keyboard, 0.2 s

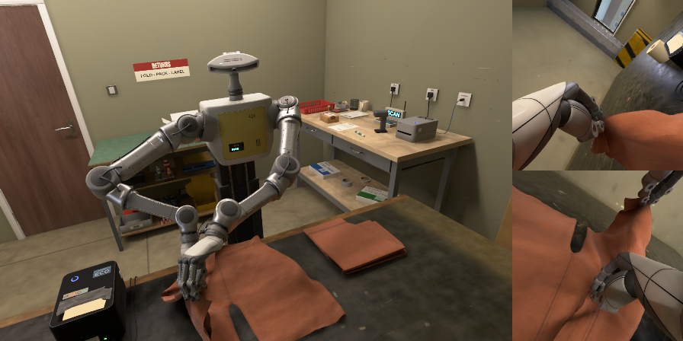R -239 742 716, 7 100 1, 10 0 -99, 0, tips 18 47 131, 25 62 134, 7 61 134, -11 60 131. L -207 575 520, -7 81 -59, 53 53 66, 0, tips 18 -46 132, 25 -60 135, 6 -58 134, -11 -56 131. Base. Camera 768, -3 42 91, 100 8 0

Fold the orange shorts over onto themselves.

R> a1 r3 w2 middle 0 -2 -1
